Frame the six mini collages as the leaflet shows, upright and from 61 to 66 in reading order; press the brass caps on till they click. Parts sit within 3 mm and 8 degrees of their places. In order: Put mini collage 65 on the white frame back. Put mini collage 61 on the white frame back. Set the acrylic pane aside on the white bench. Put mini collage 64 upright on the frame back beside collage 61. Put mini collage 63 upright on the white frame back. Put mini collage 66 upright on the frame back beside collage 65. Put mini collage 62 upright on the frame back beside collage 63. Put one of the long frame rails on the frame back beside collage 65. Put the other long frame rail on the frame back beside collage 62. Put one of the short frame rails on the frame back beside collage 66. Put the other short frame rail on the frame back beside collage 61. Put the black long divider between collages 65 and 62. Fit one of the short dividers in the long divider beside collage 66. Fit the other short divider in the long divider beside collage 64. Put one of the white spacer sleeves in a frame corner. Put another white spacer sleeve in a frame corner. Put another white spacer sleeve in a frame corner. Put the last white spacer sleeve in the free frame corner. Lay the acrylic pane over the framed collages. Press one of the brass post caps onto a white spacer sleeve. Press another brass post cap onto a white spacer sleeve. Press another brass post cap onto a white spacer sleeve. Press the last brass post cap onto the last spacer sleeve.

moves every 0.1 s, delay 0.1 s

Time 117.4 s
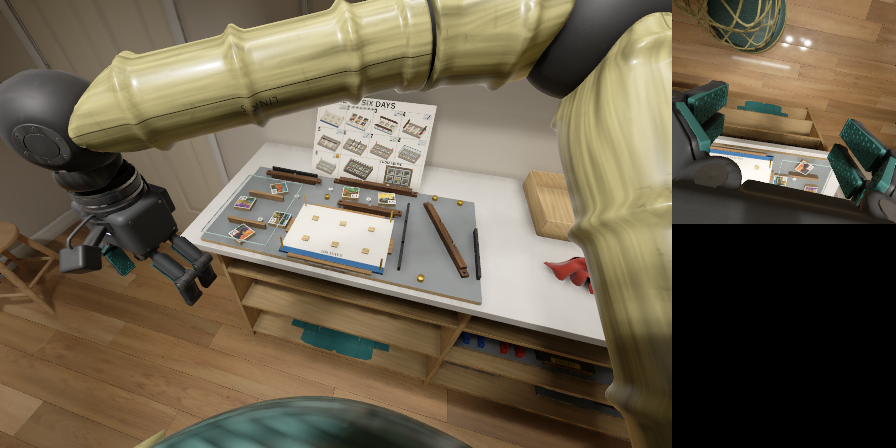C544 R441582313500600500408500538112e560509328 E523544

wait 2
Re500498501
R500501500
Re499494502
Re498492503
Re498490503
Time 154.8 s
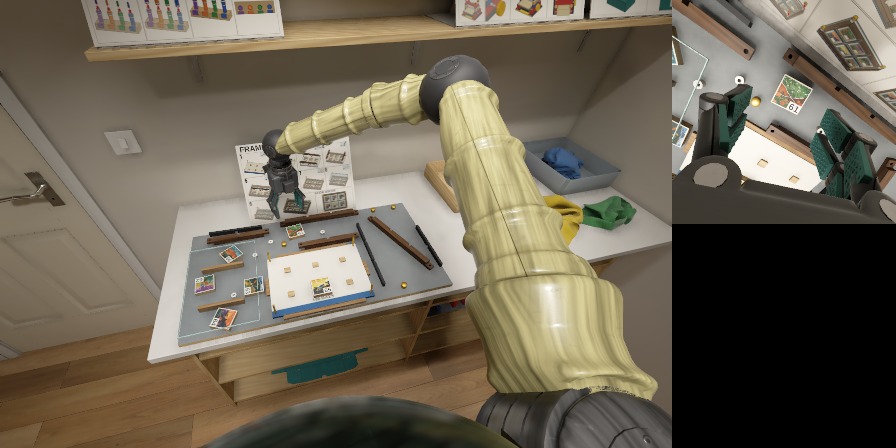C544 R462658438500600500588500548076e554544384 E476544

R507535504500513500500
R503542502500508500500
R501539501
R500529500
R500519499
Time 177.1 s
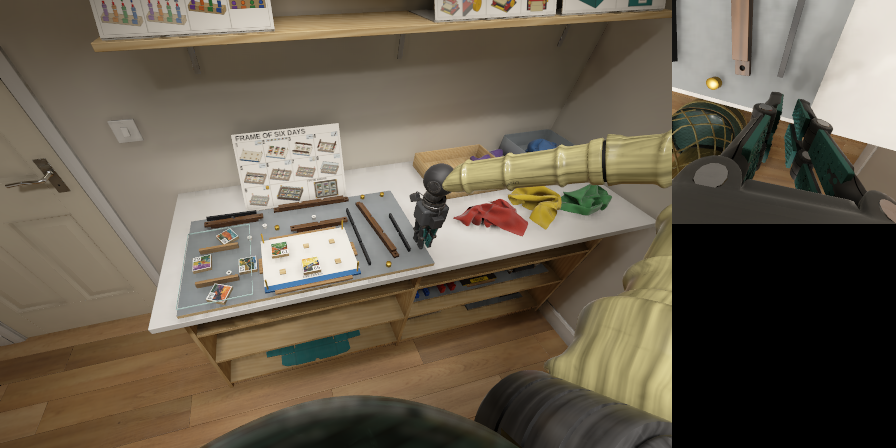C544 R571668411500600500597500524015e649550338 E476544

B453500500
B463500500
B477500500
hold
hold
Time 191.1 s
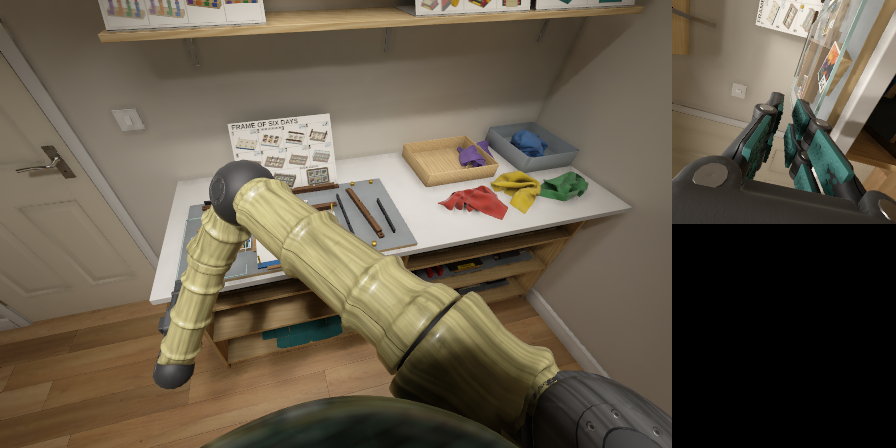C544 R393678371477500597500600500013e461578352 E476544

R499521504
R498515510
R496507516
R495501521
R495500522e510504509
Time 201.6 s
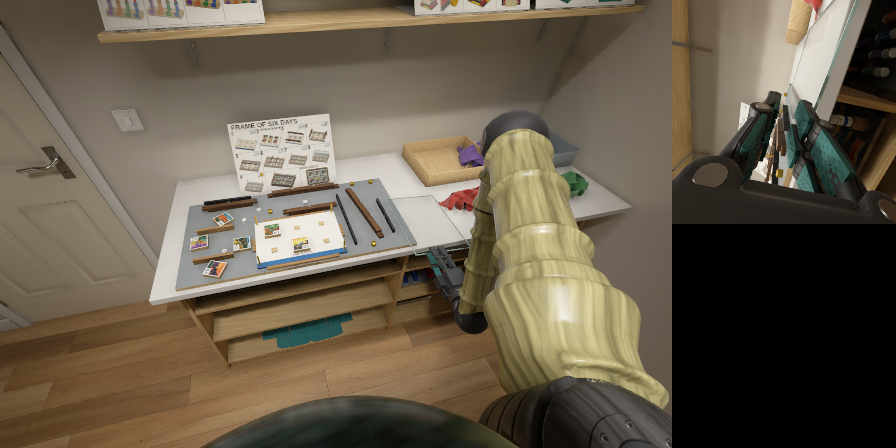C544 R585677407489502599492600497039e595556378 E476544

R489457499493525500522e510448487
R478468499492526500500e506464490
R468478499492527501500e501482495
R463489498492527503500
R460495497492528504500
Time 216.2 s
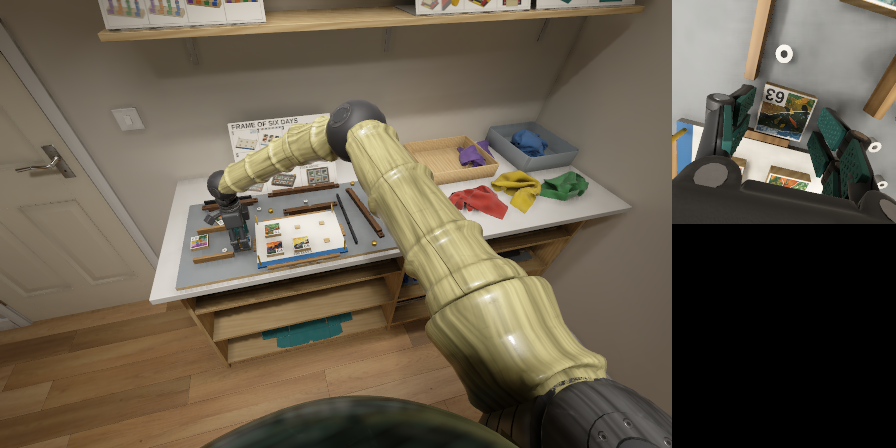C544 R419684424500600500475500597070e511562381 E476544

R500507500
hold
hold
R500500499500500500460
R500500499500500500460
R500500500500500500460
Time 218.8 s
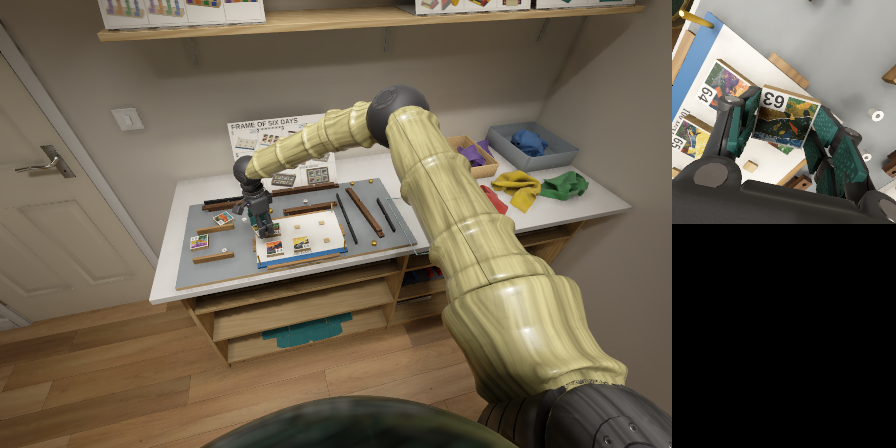C544 R441674433500600500434499575057e535555385 E476544

R536499514500473500500
R536499514500472500500
R536500513500472499500
R536500513500473499500
R536500513500473499500
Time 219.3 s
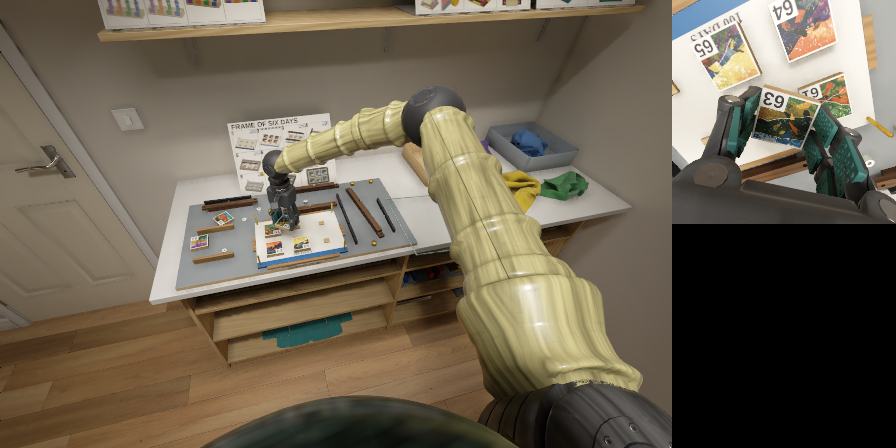C544 R461674440500600500406500533057e552557386 E476544

R538501514500473500500
R538503514500475500500
R538504514500477500500
R534506512500481499500
R528509510500486499500
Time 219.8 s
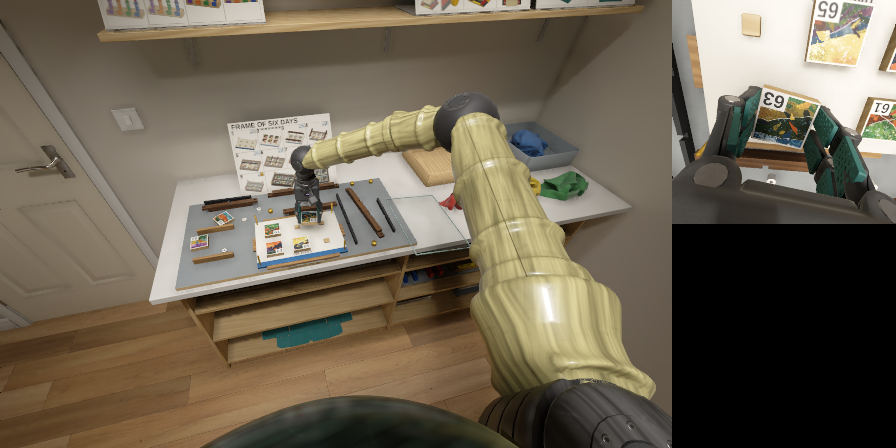C544 R481676448500600500401500487057e568561385 E476544

R516511506500492500500
R507511503
R501507500
hold
hold
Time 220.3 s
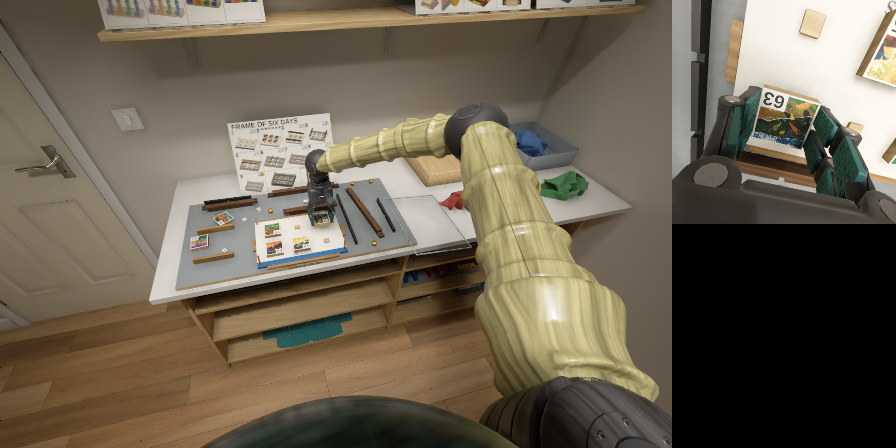C544 R488681450500600500403500477057e570564385 E476544

hold
hold
hold
R500502500500499500500
R501504500
R500505500
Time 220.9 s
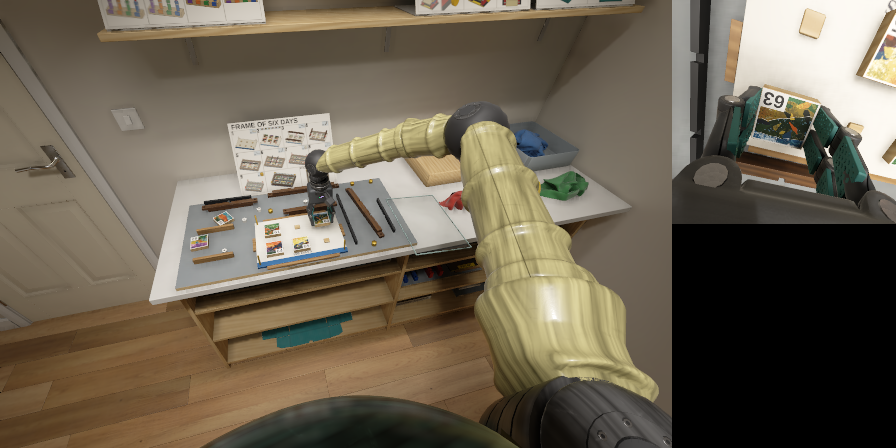C544 R488681450500600500403500476057e570564385 E476544

R500505500
R499504499
R499503499
R500502499
R500501500
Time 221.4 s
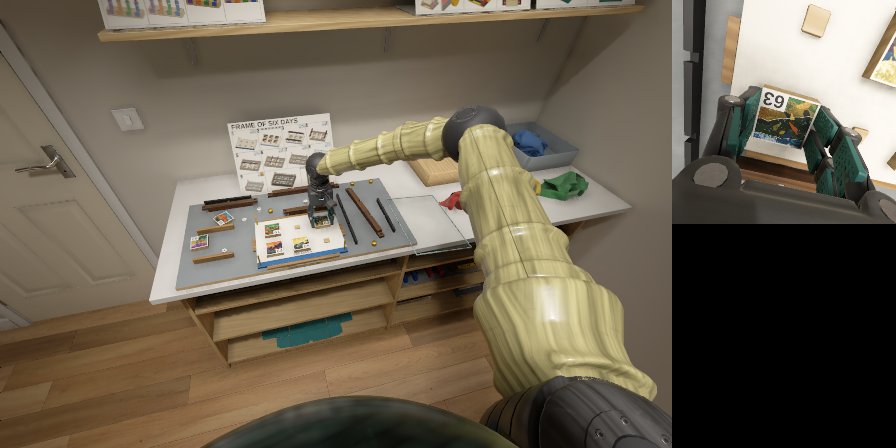C544 R488684450500600500403500476057e569566386 E476544

hold
hold
R499500499500500500510
hold
hold
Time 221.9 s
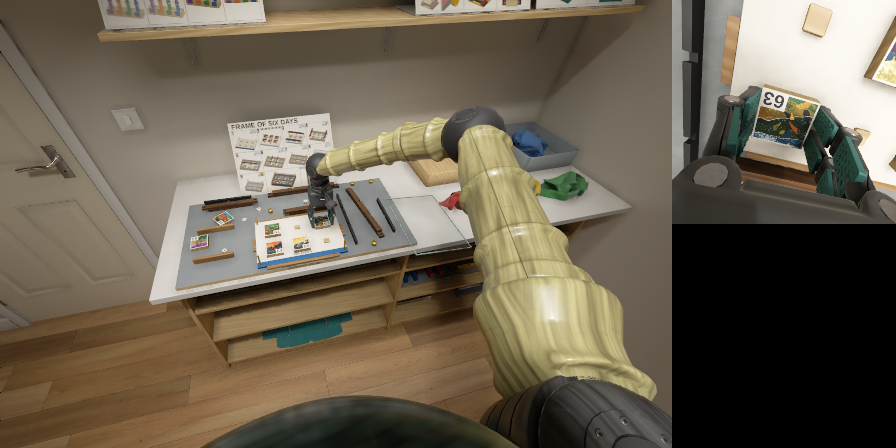C544 R488684450500600500403500476067e569566386 E476544

hold
R500498500
R500488500
R498476498501501500505
R491463494501504500500
R481456490500508500500
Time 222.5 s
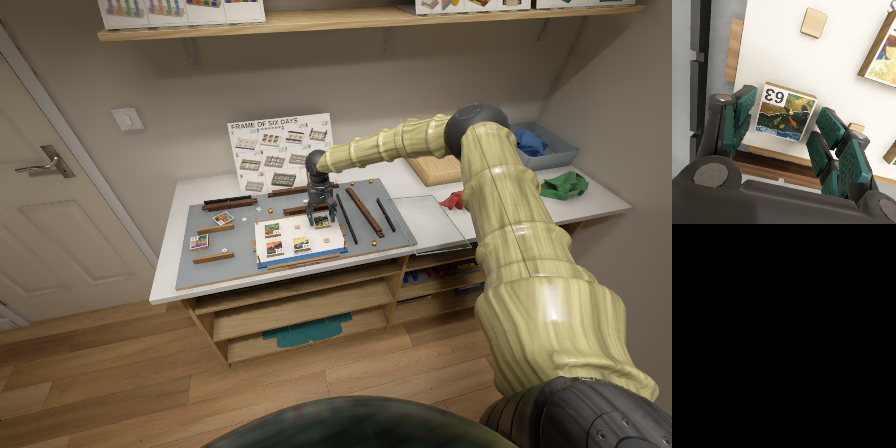C544 R486675449500600501402500479072e571560385 E476544

R469462485499512500500
R460473480499516499500e476477500
R455485477500518499500
R453491477500520500500
R453497476499520500500
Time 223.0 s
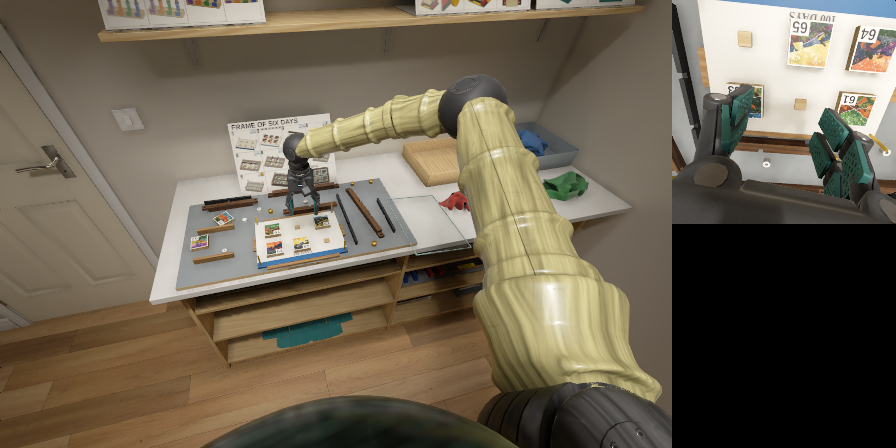C544 R466662439500600500400500508073e559550385 E476544

R454499477500520500500
R454500477500521500500
R454500476500521501500
R454499476500520501500
R454500476500519500500
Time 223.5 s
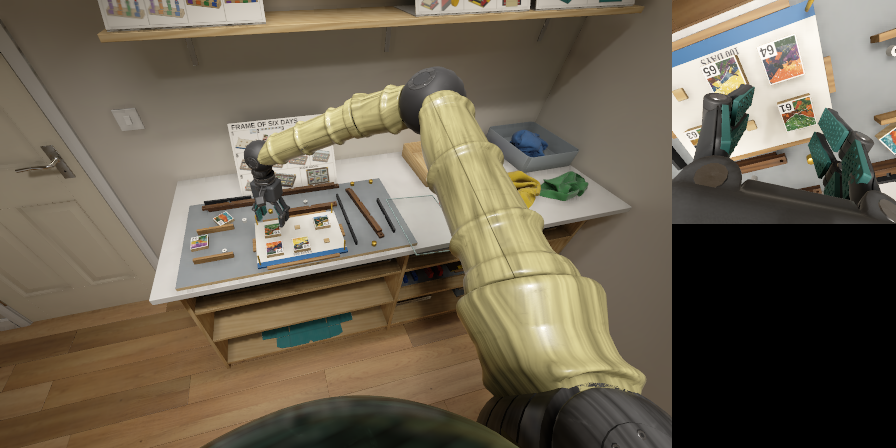C544 R444662428500600500409500542073e539548385 E476544

R453502477500519500500
R454504477500517500500e458499493
R459507479500514500500
R466509483501510501500
R479512489500506501500
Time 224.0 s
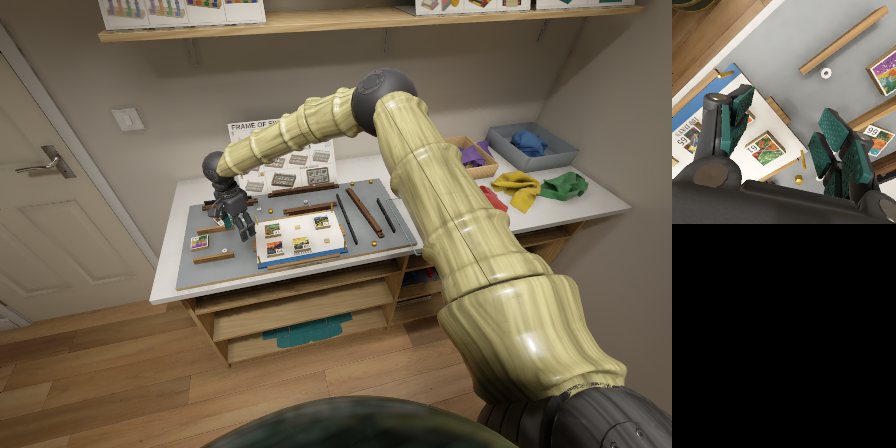C544 R420664416501600500426501568073e518549381 E476544

R491512495
R498507499
R500502499
hold
hold
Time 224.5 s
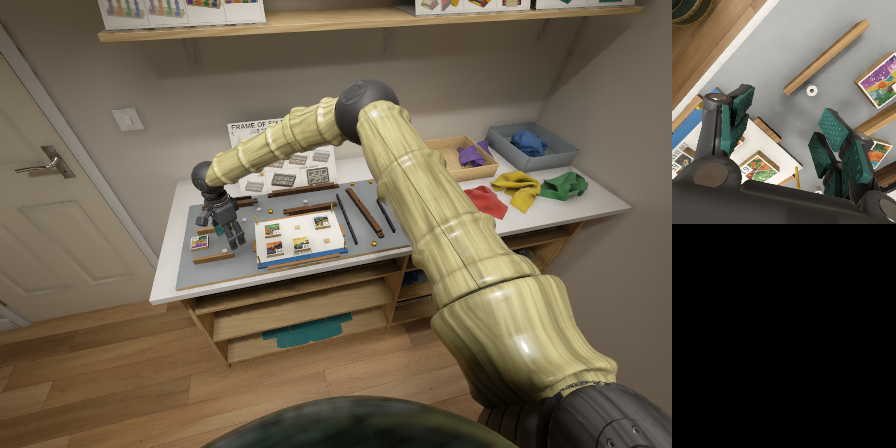C544 R416668414500600500429500570073e516552381 E476544

hold
B506500500
B517500500
B529500500
B539500500
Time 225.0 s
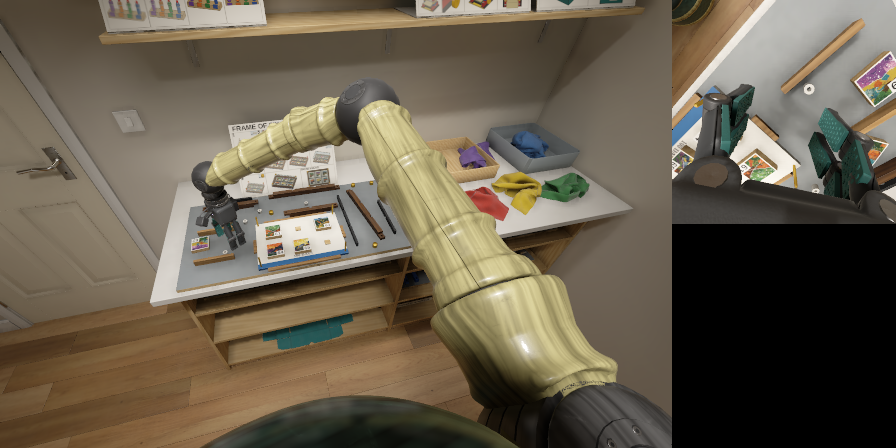C544 R416668415500600500429499570073e514552384 E476544

B546500500
B551500500
B554500500
B553500500
B549500500
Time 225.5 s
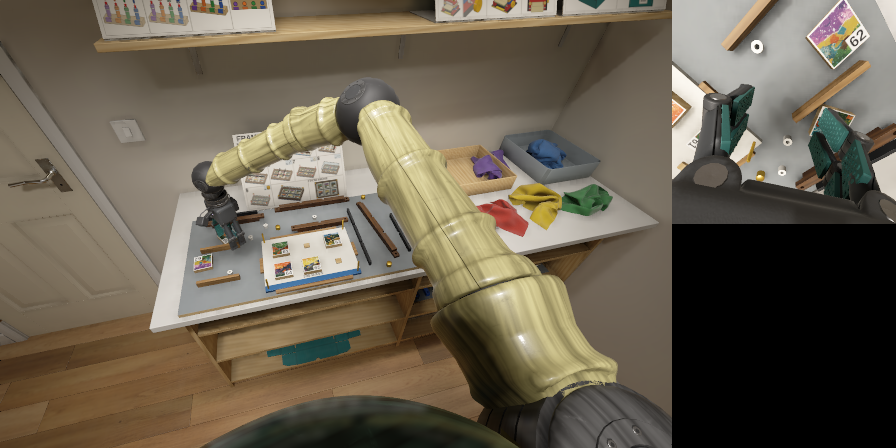C544 R416668414500600500429500570073e515552384 E476544

B542500500
B532500500
B520500500
hold
hold
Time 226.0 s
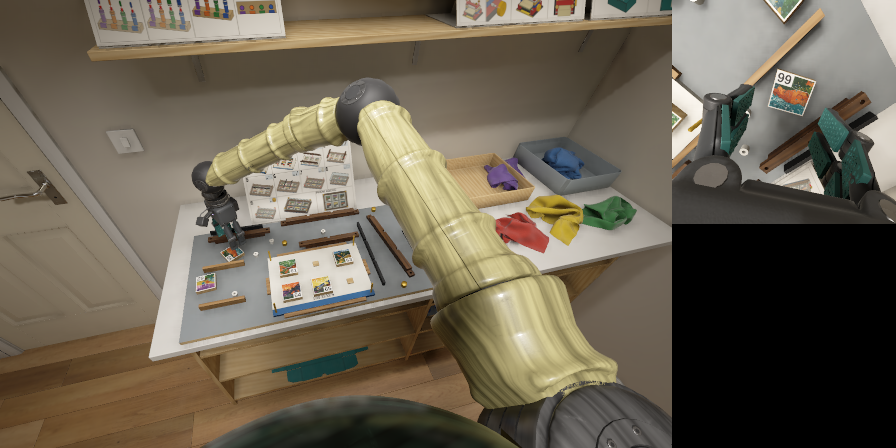C544 R416669414500600500429500570073e516552380 E476544

hold
hold
hold
R499504503500500500497
R499507504
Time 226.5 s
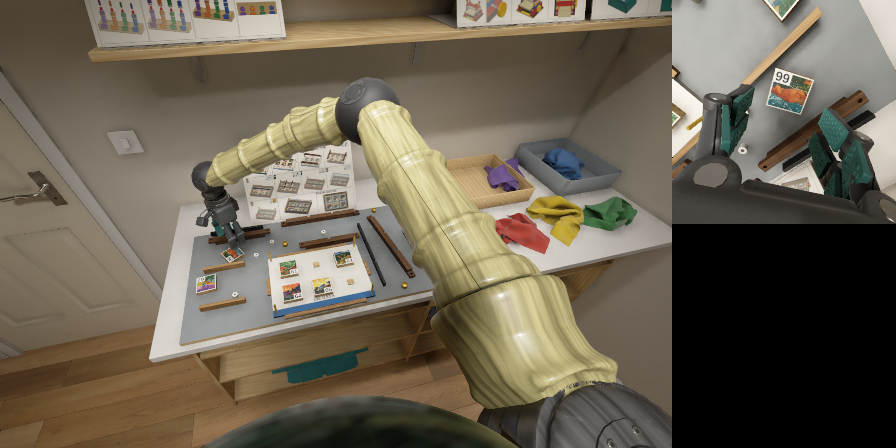C544 R416669414500600500429500570072e516552381 E476544

R499518503
R499526502
R499525501
R500516500
R500507500
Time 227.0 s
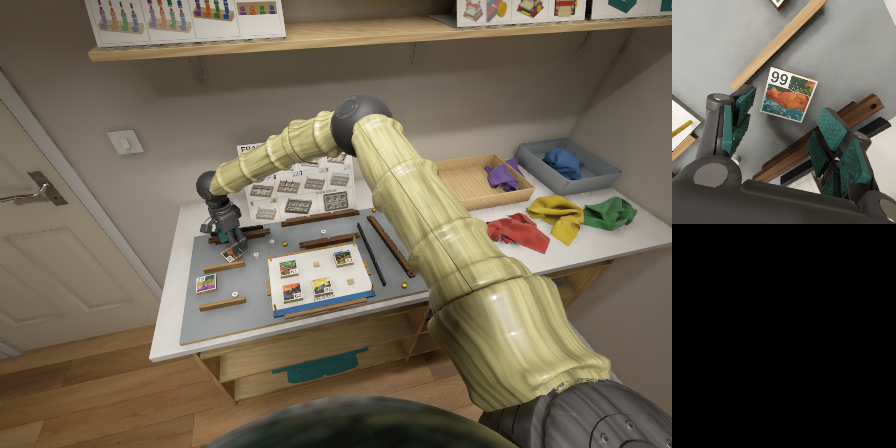C544 R416679415500600500429500570070e513560381 E476544

hold
hold
hold
hold
R500499499
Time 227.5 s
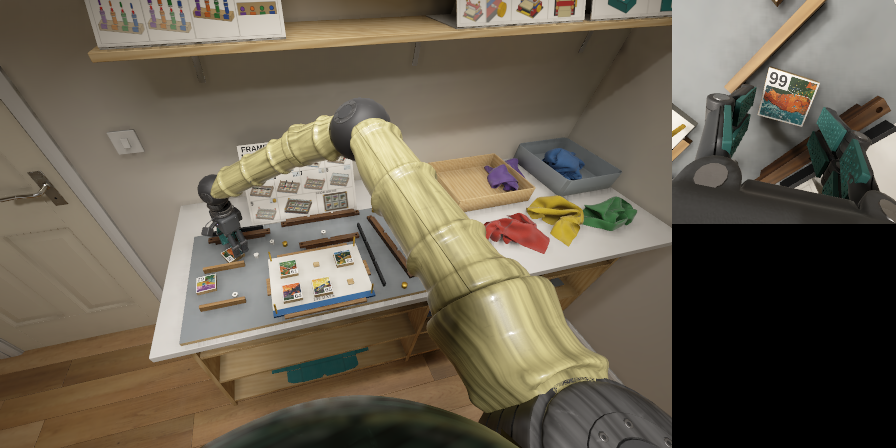C544 R416680416500600500429500570070e513560381 E476544

R500499500
hold
hold
hold
R500507500500500500497
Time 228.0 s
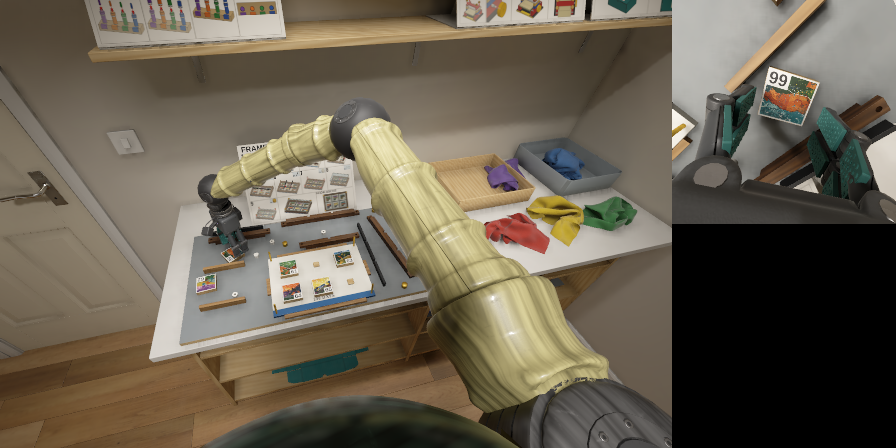C544 R416680416500600500429500570070e513560381 E476544

R500515500
R500518500
R500513500
R501507500
hold
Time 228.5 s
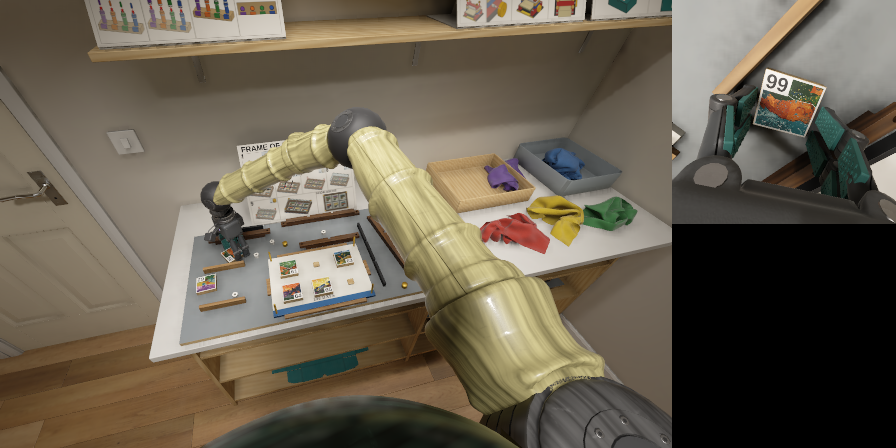C544 R416687416500600500429500570067e512565381 E476544

R500499500
R499499500500500500460
R500500500500500500460
R500500499500500500460
R500500499500500500490
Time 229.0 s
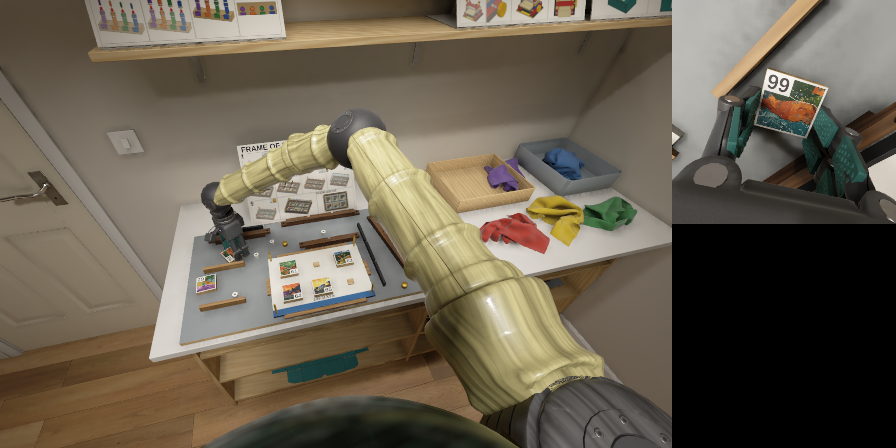C544 R416687416500600500429500570057e512565381 E476544

R500500500500500500490
R500500500500500500490
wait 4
R500490500
R502478499
R510467497500498500500
R521463493500494500500e525466503
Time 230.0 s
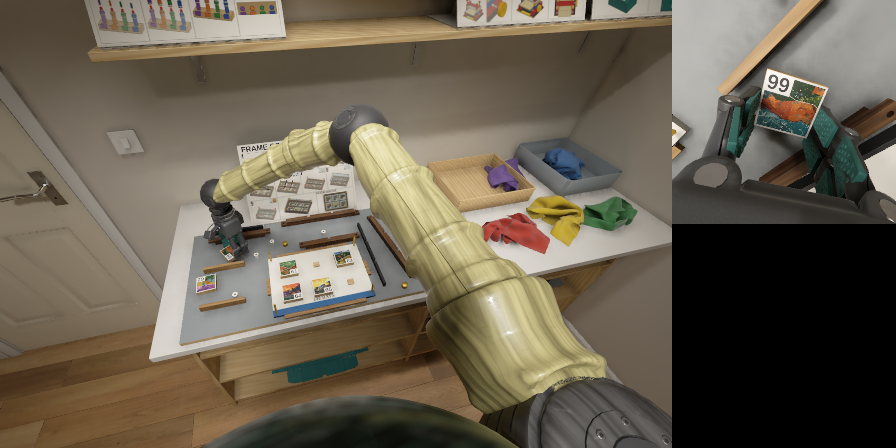C544 R418679415500600500428500569057e516559382 E476544

R535468490500491500500
R546479486499488499500
R551490485499486499500
R551495485499485499500
R551498485499484499500
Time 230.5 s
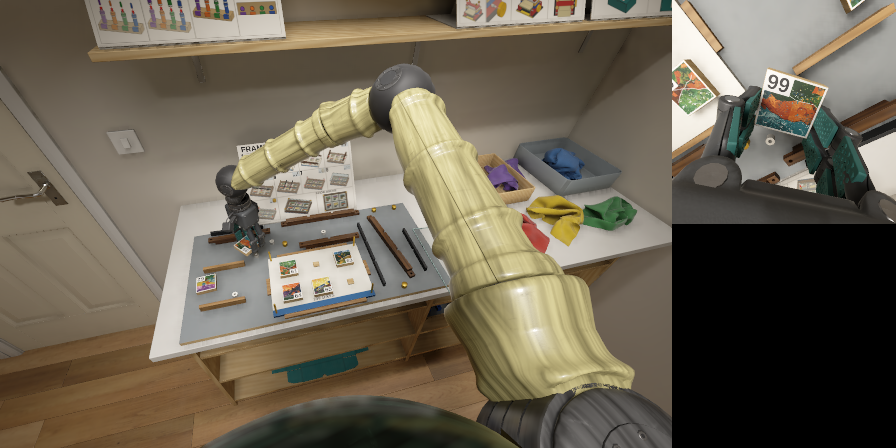C544 R441668409500600501414499552057e538545384 E476544

R550500485499484499500
R550500486499483500500
R550500485499483500500
R550500485499483499500
R550500485500483499500
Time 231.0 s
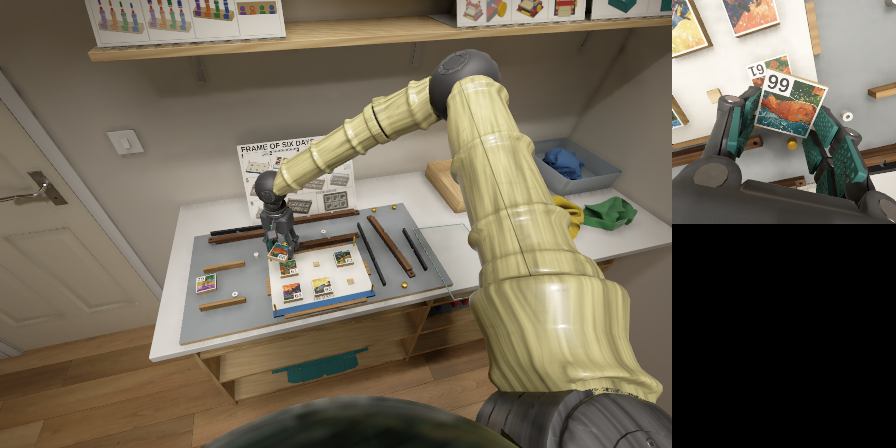C544 R465668402499600500403499526057e564541383 E476544

R550500485500483499500
R550500485499483499500
R550502485499484500500
R551503486500485500500
R550507485500486499500
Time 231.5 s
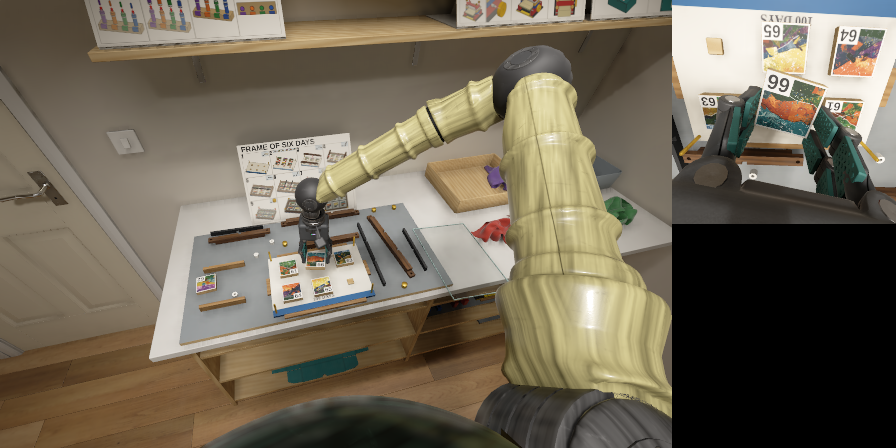C544 R494669393499600500400499493057e590539377 E476544

R547512486500487499500
R538519488499490499500
R526523492499494499500
R513521496500497499500
R504516498
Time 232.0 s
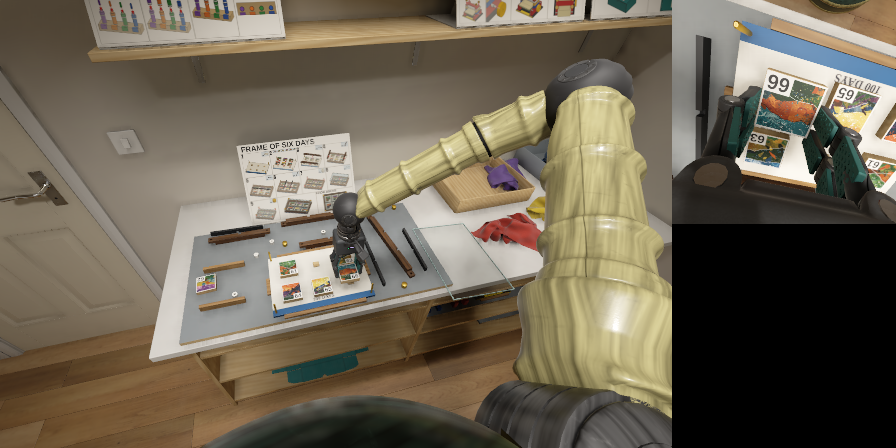C544 R512678388500600499403500477057e603544373 E476544

R500507499
hold
hold
R499503500
R498506501500499500500
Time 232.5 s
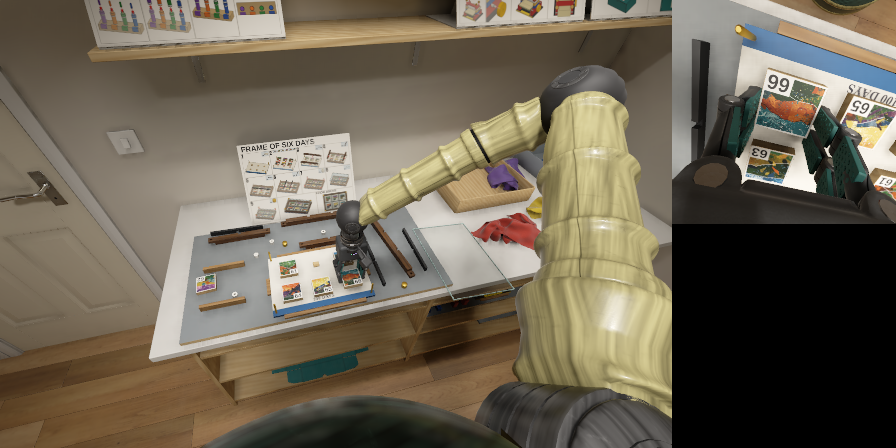C544 R512681388500600500403500477057e602545373 E476544

R498506501
R499505500
R500504500
R500503500
R499502500
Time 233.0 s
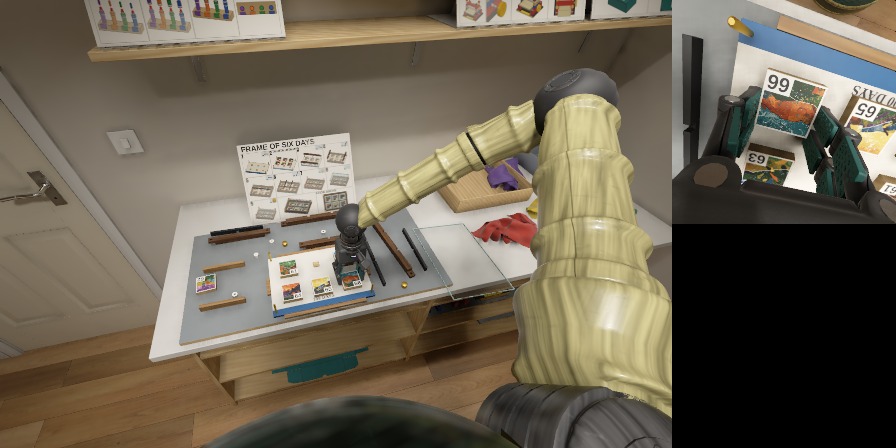C544 R512684389500600500403500476057e601546374 E476544

hold
hold
hold
R500501499500500501510
hold
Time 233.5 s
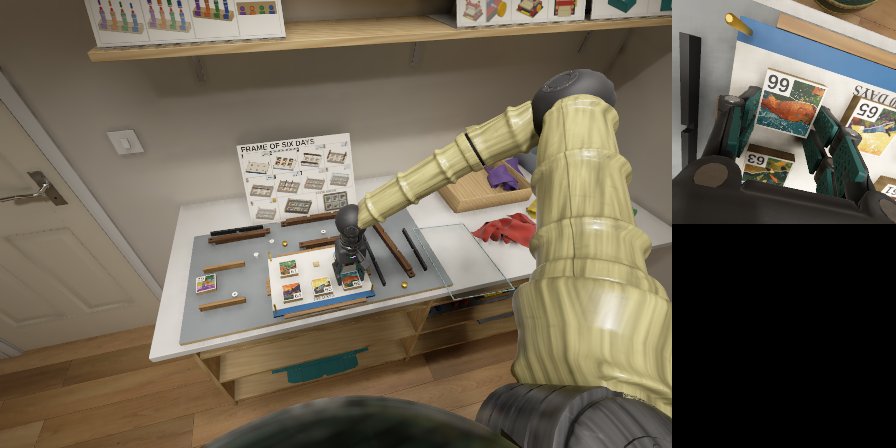C544 R512684389500600500403500476062e601547374 E476544

R500500500
hold
R499498500
R499489499
R495480499500500500508
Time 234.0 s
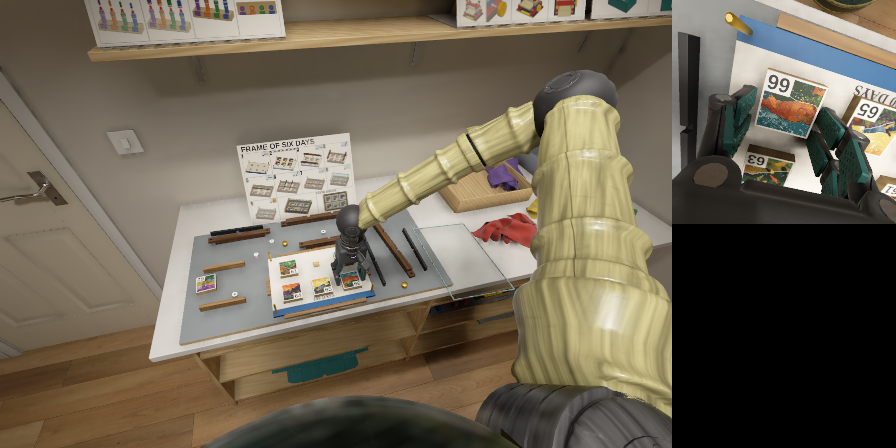C544 R512683388499600500403499476067e602546374 E476544

R479476498
R461479497
R447485497500499499500
R441492497
R439497496500499500500
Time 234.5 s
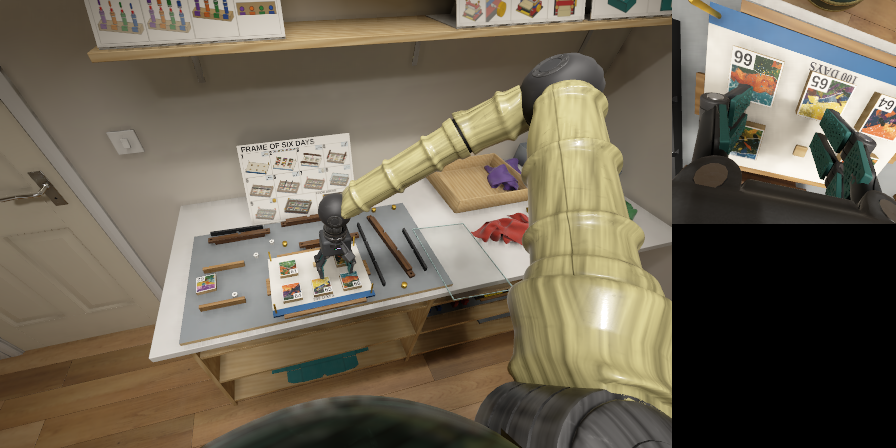C544 R494674388500600500403500475075e584540379 E476544

R439499495
R439499496500498501500e446507511
R439499497e446507508
R439500497e447509506
R439500496501499500500
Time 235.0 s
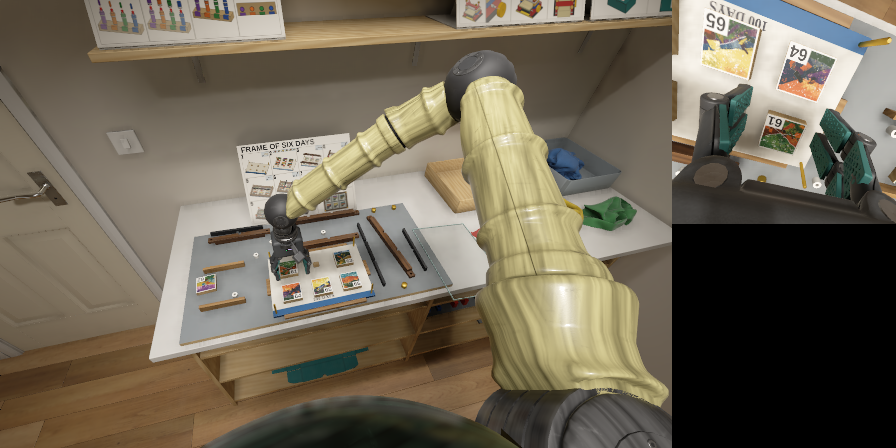C544 R461673386500600500404500473075e554543384 E476544

R439499496501498500500
R439499496500498501500
R440500497
R440501497500499501500
R439501496
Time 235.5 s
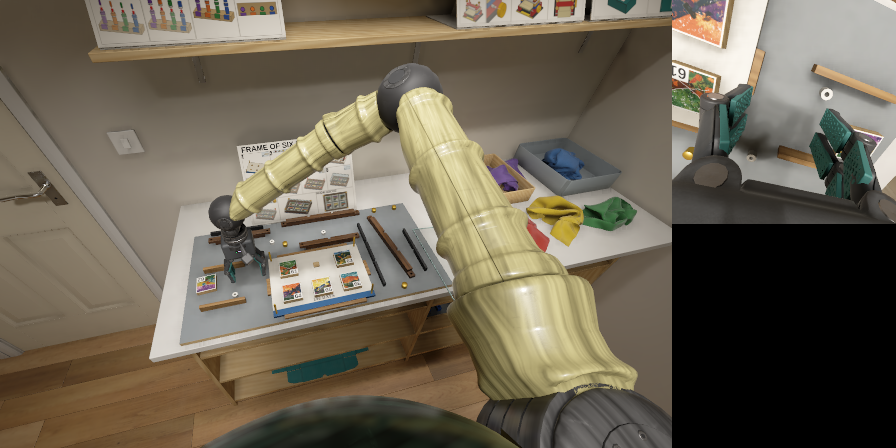C544 R425673383500600499404500471075e525549383 E476544

R441503496501499500500
R448506497501499501500
R459510498501499501500
R475512500
R489513500
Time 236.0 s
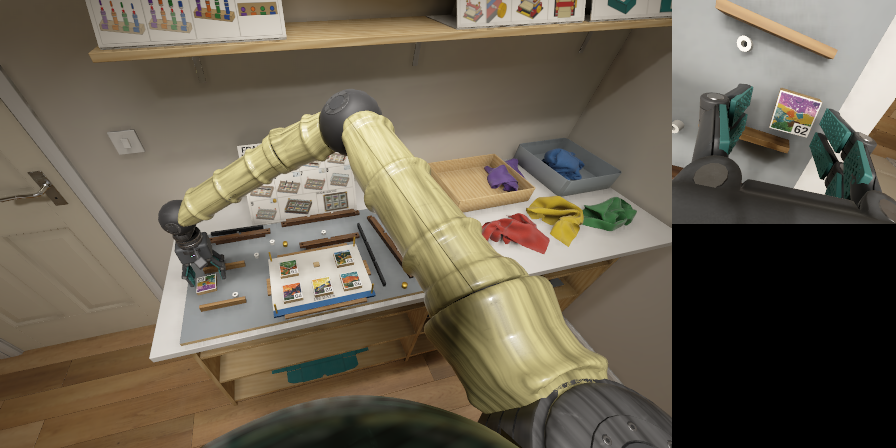C544 R402677382500600499405500469075e504558378 E476544

R498508501
hold
hold
hold
hold
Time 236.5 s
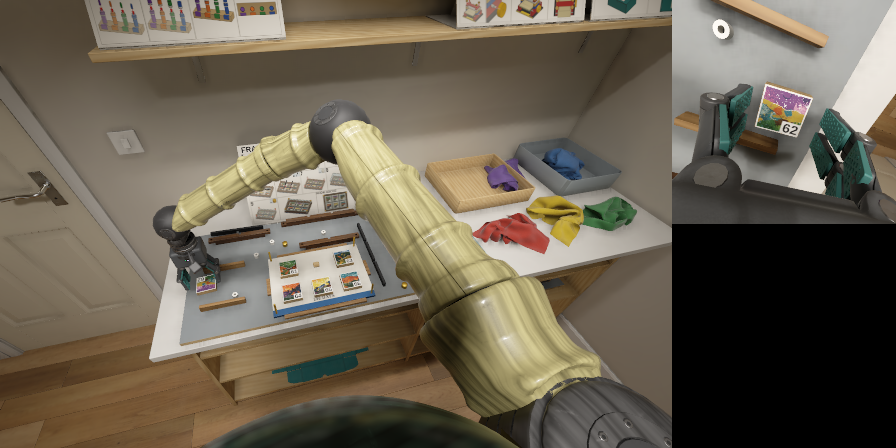C544 R400679382500600500405500469075e504560378 E476544

hold
R500508501500500500494
R500516502
R500518502
R499513502500501500500
R499507500
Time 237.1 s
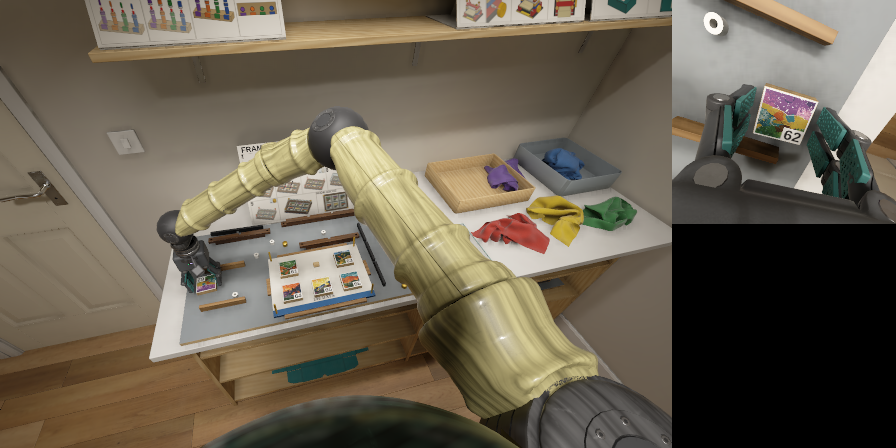C544 R400685383500600500405500469069e502565378 E476544

R500502499500500500500
hold
hold
R500500499500500500460
R500500499500500500460
R500500500500500500460
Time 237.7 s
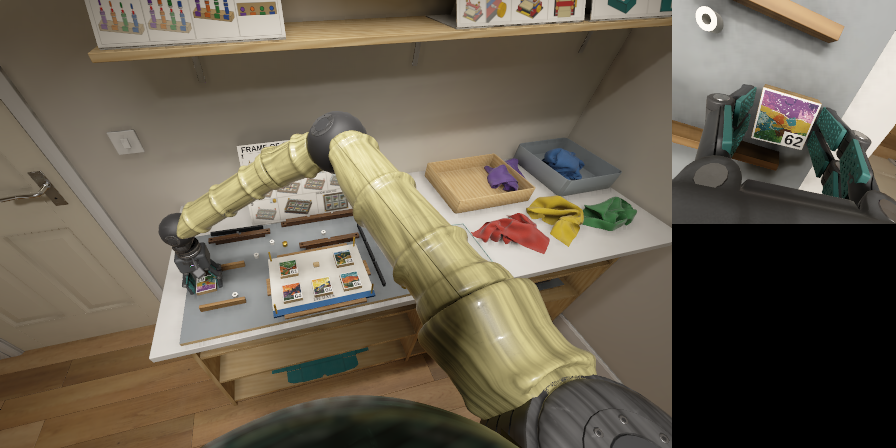C544 R400687382500600500405500470057e502565378 E476544

R500499500500500500490
R500499500500500500490
R499500500500500500490
hold
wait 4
R500489499
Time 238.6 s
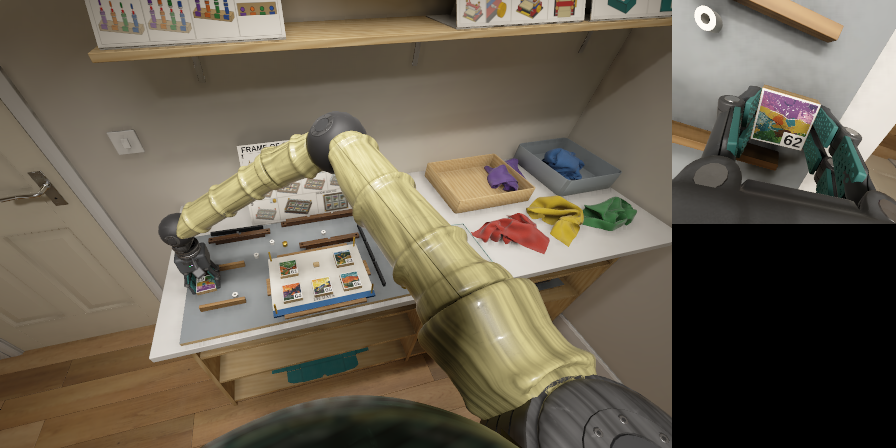C544 R400687383500600500405500470057e502565378 E476544

R502477500500501500500
R509468502500508500500e511473502
R518467504500516500500
R525472505500523500500
R530482506499528499500
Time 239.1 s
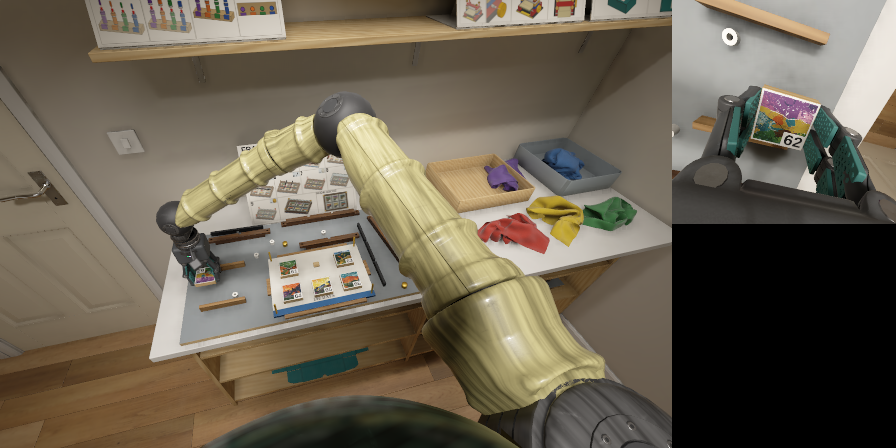C544 R405673384499600500401499485057e510552379 E476544

R532490507499531499500
R532494507499532500500
R531495507500533500500
R531497507500533499500
R529498506500533500500e517484500
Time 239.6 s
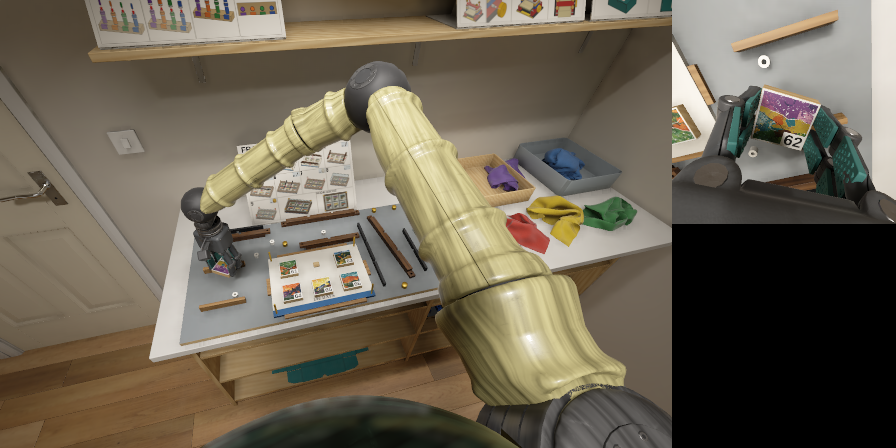C544 R422669387499600500410499543057e523543381 E476544

R528500506499533500500e516483499
R528499506499534500500e516485499
R528499506500534499500e516486499
R528500506500534499500
R527500506500534499500
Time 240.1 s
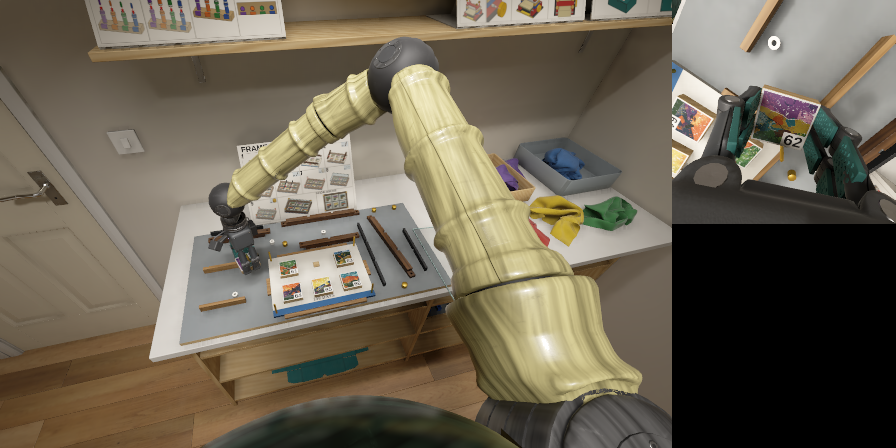C544 R437669391500600500452500588057e531535380 E476544

R527499506500534500500
R527499506500533500500
R528499506500534500500
R528500505500534499500
R527500506500533499500e509484495
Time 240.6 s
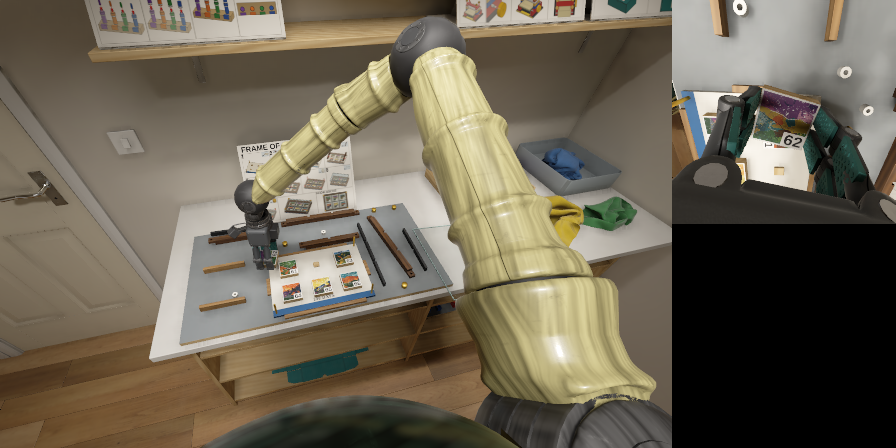C544 R453668394500600500520500598057e539528379 E476544

R528500506500533500500e510485495
R529500507500533500500e511485495
R531501506500533499500e511488496
R531502507500533499500e511489496
R531504507500532500500e510490496
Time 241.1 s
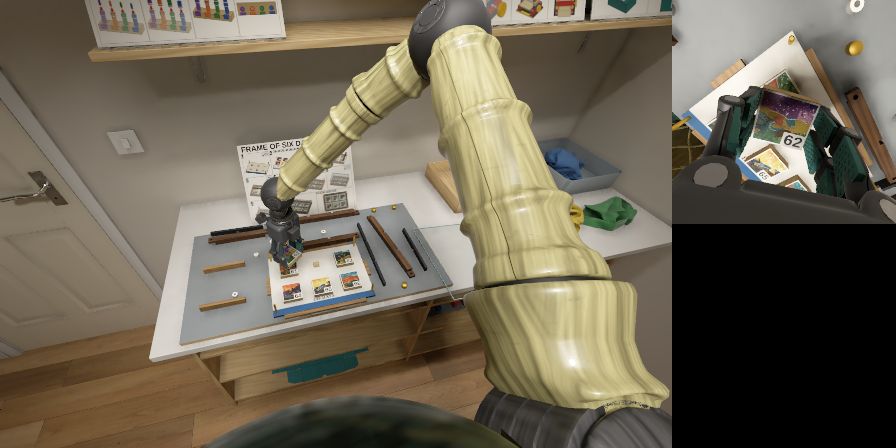C544 R469669398500600500574500568057e545521377 E476544

R532508506500531500500e508492497
R531511506500529500500e506495498
R526516506500523500500
R519520505500517499500
R511519502500510499500
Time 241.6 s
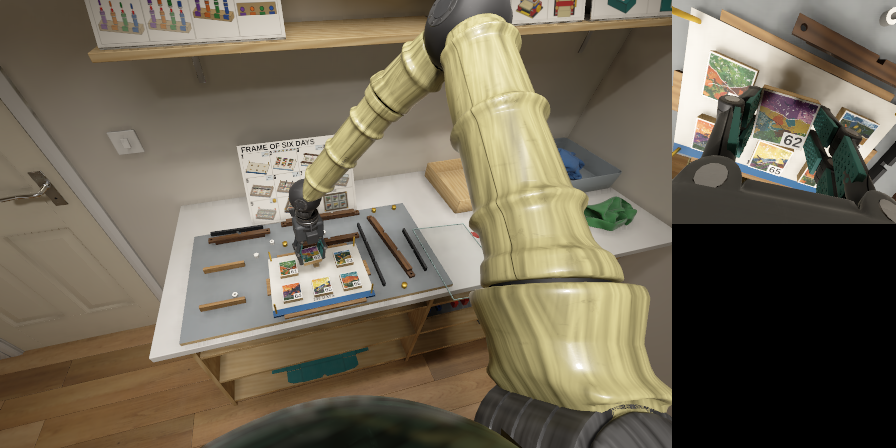C544 R484677401500600500596500526057e548520377 E476544

R503515500
R500508499
hold
hold
R499502500
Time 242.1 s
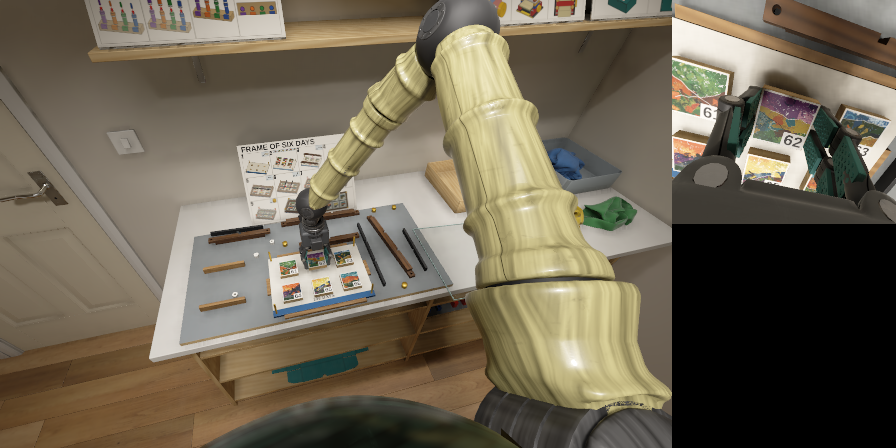C544 R485681401500600500597500523057e546522378 E476544

R499505500
R499506500
R499506500
R500504500
R500503500
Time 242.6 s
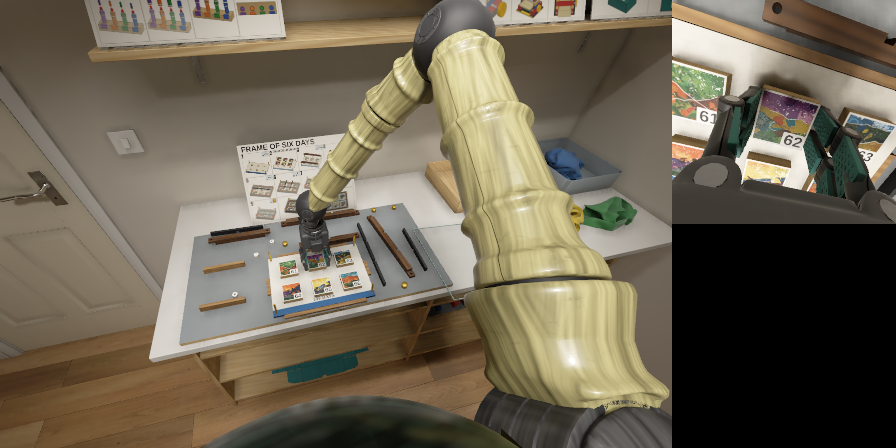C544 R485684402500600500597500524057e545524378 E476544

R500502500
hold
hold
hold
R499500500501500500510
